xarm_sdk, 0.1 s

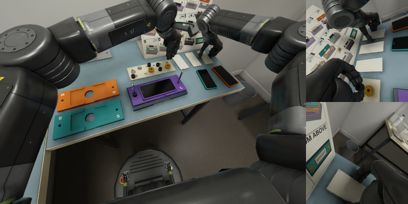R 641 -453 14, 0 0 -100, 2 -100 0, 50, tips 15 11 124, 24 75 125, 7 76 125, -10 41 58, -22 41 52. L 582 -199 86, 0 0 -100, -69 72 0, 14, tips 14 -32 124, 23 -61 125, 6 -60 125, -10 -42 58, -22 -41 53. Base. Camera 179 -18 401, 47 -13 -87, -20 -98 4
right.set_servo_cartesian([641.4, -452.6, 14.3, 179.8, -0.2, 1.2])
right.set_gripper_position(439)
right.move_thumb(14.9, 11.1, 124.5)
right.move_index(24.2, 75.4, 125.3)
right.move_middle(6.7, 75.9, 125.0)
right.move_ring(-9.7, 41.1, 58.0)
right.move_little(-21.7, 41.1, 52.0)
left.set_servo_cartesian([582.3, -198.6, 86.2, 179.9, 0.0, -136.1])
left.set_gripper_position(121)
left.move_thumb(14.4, -31.8, 123.9)
left.move_index(23.5, -61.1, 124.8)
left.move_middle(6.4, -59.8, 124.6)
left.move_ring(-10.1, -42.0, 58.1)
left.move_little(-21.7, -40.7, 52.8)
base.move(0.0, 0.0, 0.0)

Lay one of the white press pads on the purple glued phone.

right.set_servo_cartesian([641.3, -452.9, 12.0, 179.6, 0.0, 1.2])
right.set_gripper_position(307)
right.move_thumb(15.8, 19.8, 124.2)
right.move_index(23.8, 71.0, 124.7)
right.move_middle(6.6, 72.4, 124.3)
right.move_ring(-10.5, 41.7, 57.3)
right.move_little(-21.4, 41.1, 51.8)
left.set_servo_cartesian([527.2, -204.5, 114.0, 179.9, 0.0, -140.6])
left.set_gripper_position(3)
left.move_thumb(14.4, -36.8, 122.9)
left.move_index(23.1, -58.7, 124.3)
left.move_middle(6.4, -56.8, 124.6)
left.move_ring(-10.3, -42.0, 58.4)
left.move_little(-21.6, -40.7, 53.6)
base.move(-0.1, 0.0, 0.0)
